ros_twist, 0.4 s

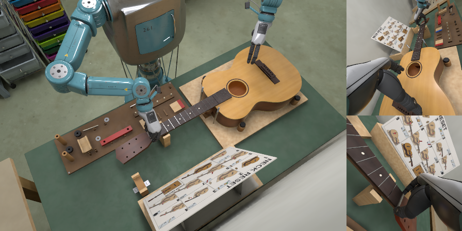R 536 -262 123, 1 -26 -97, 100 0 1, 26, tips 15 18 124, 15 73 125, 7 45 63. L 461 303 229, 0 0 -100, -71 71 0, 96, tips 15 12 123, 21 -106 124, 4 -106 125. Base. Camera 919 -389 1089, -38 24 -89, 52 85 0

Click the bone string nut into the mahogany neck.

right_twist: {linear: {x: -0.002, y: 0.001, z: 0.010}, angular: {x: 0.00, y: 0.00, z: 0.00}}
right_gripper: {position: 0.011}
right_thumb: {thumb_x: 0.002, thumb_y: -0.002, thumb_z: -0.001}
right_index: {index_x: 0.000, index_y: 0.000, index_z: 0.000}
right_middle: {middle_x: 0.000, middle_y: 0.000, middle_z: 0.000}
left_twist: {linear: {x: 0.000, y: 0.000, z: 0.000}, angular: {x: 0.00, y: 0.00, z: 0.00}}
left_gripper: {position: 0.096}
left_thumb: {thumb_x: 0.000, thumb_y: 0.000, thumb_z: 0.000}
left_index: {index_x: 0.000, index_y: 0.000, index_z: 0.000}
left_middle: {middle_x: 0.000, middle_y: 0.000, middle_z: 0.000}
cmd_vel: {linear: {x: 0.000, y: 0.000}, angular: {z: 0.000}}
